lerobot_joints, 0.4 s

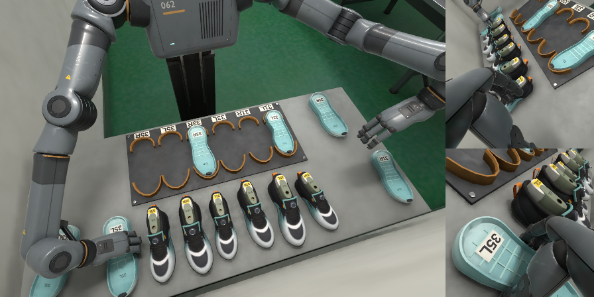R joints 52 43 -67 16 -59 80 54, 591 -385 24, 1 -13 -99, -10 99 -13, 64, tips 16 5 124, 27 86 125, 6 85 124, -16 86 121. L joints 27 62 -2 82 91 -105 -74, 529 455 234, 0 14 -99, -8 99 14, 83, tips 17 3 123, 28 -97 125, 6 -96 124, -17 -97 121. Torso joints 739. Base. Camera 755 -109 796, -47 15 -87, 29 96 1
{"right_j1.pos": 52.5, "right_j2.pos": 43.1, "right_j3.pos": -67.4, "right_j4.pos": 15.6, "right_j5.pos": -59.0, "right_j6.pos": 80.5, "right_j7.pos": 54.0, "right_grip.pos": 66, "right_thumb_x.pos": 16.1, "right_thumb_y.pos": 5.0, "right_thumb_z.pos": 123.8, "right_index_x.pos": 27.1, "right_index_y.pos": 85.6, "right_index_z.pos": 124.7, "right_middle_x.pos": 5.6, "right_middle_y.pos": 84.6, "right_middle_z.pos": 124.1, "right_ring_x.pos": -16.1, "right_ring_y.pos": 86.2, "right_ring_z.pos": 120.7, "left_j1.pos": 27.3, "left_j2.pos": 61.7, "left_j3.pos": -1.6, "left_j4.pos": 82.4, "left_j5.pos": 91.0, "left_j6.pos": -104.8, "left_j7.pos": -74.1, "left_grip.pos": 86, "left_thumb_x.pos": 17.2, "left_thumb_y.pos": 2.6, "left_thumb_z.pos": 123.2, "left_index_x.pos": 28.1, "left_index_y.pos": -96.6, "left_index_z.pos": 124.8, "left_middle_x.pos": 5.6, "left_middle_y.pos": -96.5, "left_middle_z.pos": 124.5, "left_ring_x.pos": -17.1, "left_ring_y.pos": -96.9, "left_ring_z.pos": 121.0, "t1.pos": 738.8, "forward.pos": 0.0, "left.pos": 0.0, "turn_left.pos": 0.0}

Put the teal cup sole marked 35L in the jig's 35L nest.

{"right_j1.pos": 49.2, "right_j2.pos": 63.2, "right_j3.pos": -63.6, "right_j4.pos": 51.2, "right_j5.pos": -60.7, "right_j6.pos": 76.5, "right_j7.pos": 71.6, "right_grip.pos": 51, "right_thumb_x.pos": 19.5, "right_thumb_y.pos": 46.9, "right_thumb_z.pos": 116.0, "right_index_x.pos": 25.2, "right_index_y.pos": 60.5, "right_index_z.pos": 121.0, "right_middle_x.pos": 5.6, "right_middle_y.pos": 72.7, "right_middle_z.pos": 121.6, "right_ring_x.pos": -15.1, "right_ring_y.pos": 78.1, "right_ring_z.pos": 120.1, "left_j1.pos": 27.4, "left_j2.pos": 61.7, "left_j3.pos": -1.6, "left_j4.pos": 82.2, "left_j5.pos": 91.0, "left_j6.pos": -104.8, "left_j7.pos": -74.3, "left_grip.pos": 86, "left_thumb_x.pos": 17.0, "left_thumb_y.pos": 2.6, "left_thumb_z.pos": 123.1, "left_index_x.pos": 28.2, "left_index_y.pos": -96.7, "left_index_z.pos": 124.8, "left_middle_x.pos": 5.6, "left_middle_y.pos": -96.3, "left_middle_z.pos": 124.5, "left_ring_x.pos": -17.3, "left_ring_y.pos": -96.7, "left_ring_z.pos": 121.0, "t1.pos": 739.0, "forward.pos": 0.0, "left.pos": 0.0, "turn_left.pos": 0.0}
